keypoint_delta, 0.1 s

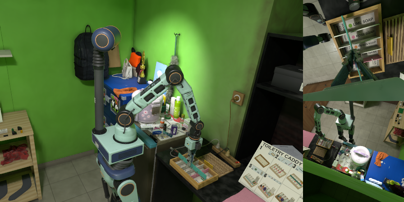R 322 899 1203, 0 100 -1, 83 0 55, 3. Base. Camera 920, 3 38 93, 100 -8 0

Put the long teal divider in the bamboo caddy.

R500501500504499503497499498 B500500500
